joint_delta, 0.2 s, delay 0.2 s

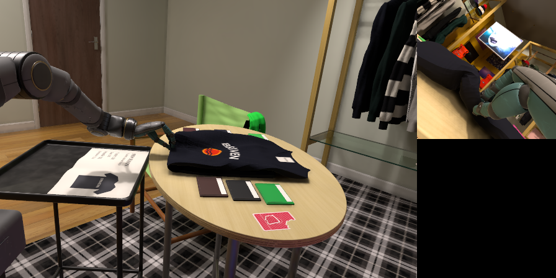R joints 8 73 -5 55 -88 71 127, 597 -295 833, 5 -70 -71, 5 -71 70, 0, tips 13 30 106, 18 43 106, 4 43 107. Torso joints 485. Camera -277 -382 1145, 95 -3 -31, 0 -100 8

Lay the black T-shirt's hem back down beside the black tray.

R500500500500500500500506t500496499i500509500m499508498
